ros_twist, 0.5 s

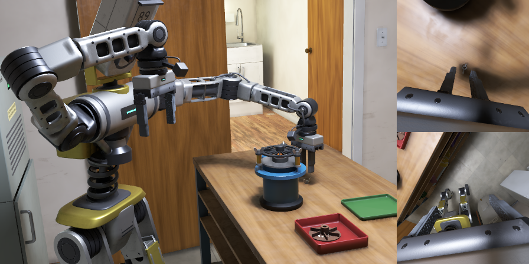R 296 -171 1223, 0 0 -100, 0 -100 0, 110. L 471 474 921, 0 0 -100, -84 55 0, 30. Base. Camera 910 -1142 1497, -45 86 -25, 89 45 -6

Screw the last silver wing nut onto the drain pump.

right_twist: {linear: {x: 0.000, y: 0.000, z: 0.000}, angular: {x: 0.00, y: 0.00, z: 0.00}}
right_gripper: {position: 0.110}
left_twist: {linear: {x: -0.004, y: 0.016, z: -0.029}, angular: {x: 0.00, y: 0.00, z: -0.05}}
left_gripper: {position: 0.030}
cmd_vel: {linear: {x: 0.000, y: 0.000}, angular: {z: 0.000}}
